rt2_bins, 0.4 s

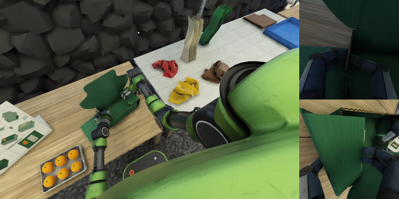R 583 -114 858, -11 61 -79, -22 76 61, 77, tips 0 -58 145, 12 37 134, -12 35 133. L 571 112 840, 78 24 -58, 27 -96 -3, 0, tips 0 5 127, 12 -8 131, -12 -9 130. Base. Head -29 60. Camera 91 -32 1669, 43 -24 -87, -48 -88 0

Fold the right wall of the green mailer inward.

0 129 127 123 128 128 128 142 128 159 125 128 111 123 128 113 125 128 128 128 128 128 128 255 128 128 128 128 128 128 128 128 128 128 128 128 128 128
